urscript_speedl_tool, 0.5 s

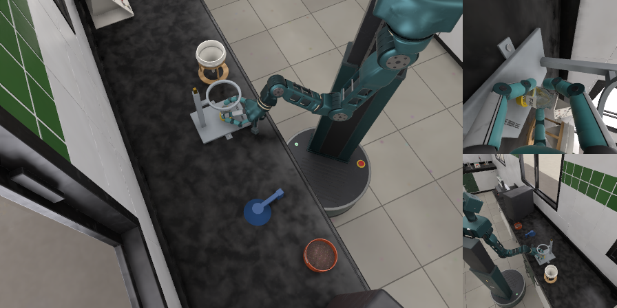R -67 1177 690, -91 40 2, -34 -79 51, 45, tips 0 -16 153, 13 8 152, -54 31 152. Base. Camera 1227, -4 91 41, 100 4 0

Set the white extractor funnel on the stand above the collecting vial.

speedl(in_tool([-0.008, -0.017, -0.124, 0.00, 0.00, 0.00]), a=5)
rq_move(176)
set_thumb([0.000, 0.000, 0.000])
set_index([0.000, 0.000, 0.000])
set_middle([0.000, 0.000, 0.000])
set_base([0.000, 0.000, 0.000])
